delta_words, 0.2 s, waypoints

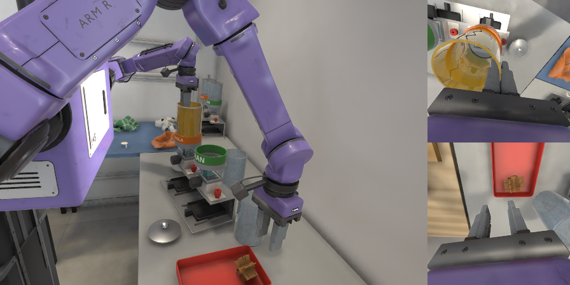R 151 365 394, 1 100 0, -48 0 88, 34. L -95 203 880, 0 100 0, -49 0 87, 6. Base. Camera 538, 3 36 93, 100 -8 0

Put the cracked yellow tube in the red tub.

R right 0 L up 7 tipaway 0 close 6 B500500500
